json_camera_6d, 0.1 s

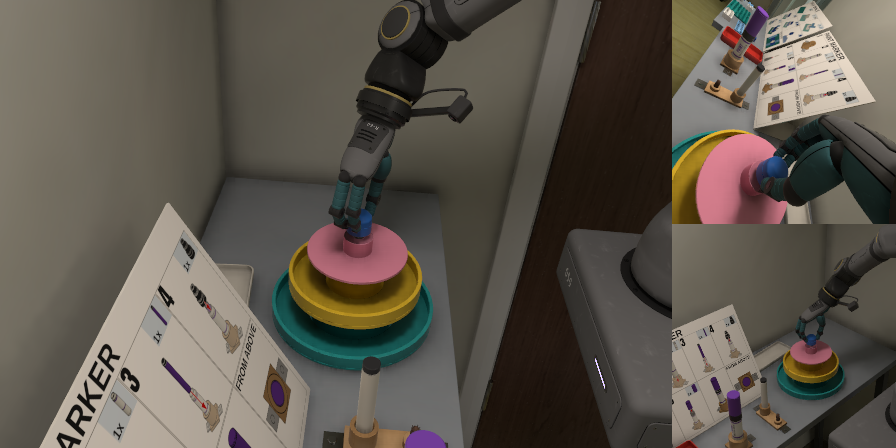R 29 -9 771, -5 81 58, -56 46 -69, 23, tips 13 20 104, 18 55 105, 4 55 105. Base. Camera 593, 5 -81 -58
{"arm": {"position": [0.029, -0.009, 0.771], "rotation": [0.826, 0.364, -0.431, -0.561, 0.457, -0.690], "gripper": 0.023, "thumb": [0.013, 0.020, 0.104], "index": [0.018, 0.055, 0.105], "middle": [0.004, 0.055, 0.105]}, "base": [0.000, 0.000, 0.000]}

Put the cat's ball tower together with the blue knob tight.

{"arm": {"position": [0.030, -0.006, 0.773], "rotation": [0.322, 0.566, -0.759, -0.945, 0.148, -0.291], "gripper": 0.008, "thumb": [0.015, 0.042, 0.097], "index": [0.018, 0.042, 0.101], "middle": [0.004, 0.049, 0.103]}, "base": [0.000, 0.000, 0.000]}
